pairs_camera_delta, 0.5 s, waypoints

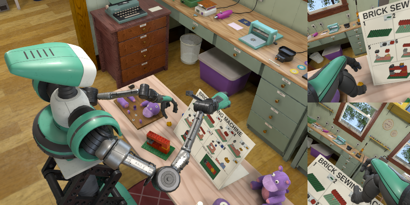R 312 16 1368, 23 40 89, 69 -71 14, 28, tips 16 17 107, 16 77 108, 6 44 74, -10 40 66, -21 39 59. L 93 61 1586, 29 85 44, -75 49 -45, 50, tips 15 -14 124, 24 -79 125, 6 -79 125, -10 -40 66, -21 -39 59. Base. Camera 1254, -1 -72 -69

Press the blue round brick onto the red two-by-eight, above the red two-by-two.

R: position x=+0 y=+0 z=+0 rotation rx=-0.1 ry=-0.1 rz=+0.0 grip=+1 thumb thumb_x=-1 thumb_y=+0 thumb_z=+0 index index_x=+0 index_y=+0 index_z=+0 middle middle_x=+0 middle_y=+0 middle_z=+0 ring ring_x=+0 ring_y=+0 ring_z=+0 little little_x=+0 little_y=+0 little_z=+0 | L: position x=+89 y=-16 z=+94 rotation rx=+0.8 ry=+8.2 rz=+8.1 grip=-1 thumb thumb_x=+0 thumb_y=+0 thumb_z=+0 index index_x=+0 index_y=+0 index_z=+0 middle middle_x=+0 middle_y=+0 middle_z=+0 ring ring_x=+0 ring_y=+0 ring_z=+0 little little_x=+0 little_y=+0 little_z=+0 | base forward=+0 left=+0 turn_left=+0.0
